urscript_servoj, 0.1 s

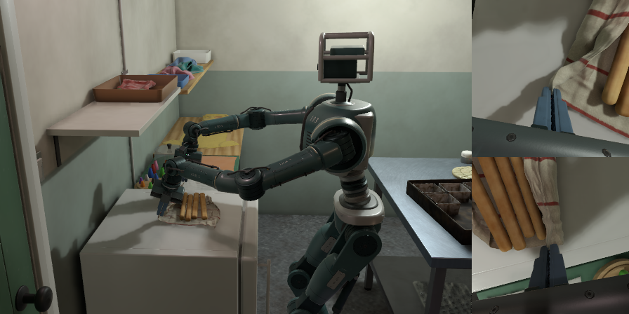R joints 82 14 -84 52 -96 75 122, 633 -77 77, 15 17 -97, 98 8 17, 2. L joints 70 26 -68 60 65 -68 -51, 664 179 45, 36 -16 -92, -93 -16 -33, 2. Torso joints 407. Base. Camera 203 1672 773, 12 -94 -32, -99 -12 0
servoj([1.4288, 0.2367, -1.4620, 0.9059, -1.6810, 1.3177, 2.1288]) # right
rq_move(251) # right
servoj([1.2134, 0.4505, -1.1922, 1.0452, 1.1392, -1.1897, -0.8955]) # left
rq_move(250) # left
set_torso([0.407])
set_base([0.000, 0.000, 0.0000])

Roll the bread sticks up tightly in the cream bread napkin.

servoj([1.4180, 0.2373, -1.4670, 0.8947, -1.7192, 1.2425, 2.1299]) # right
rq_move(245) # right
servoj([1.2125, 0.4487, -1.1915, 1.0379, 1.1402, -1.1863, -0.9011]) # left
rq_move(245) # left
set_base([0.000, 0.000, -0.0005])
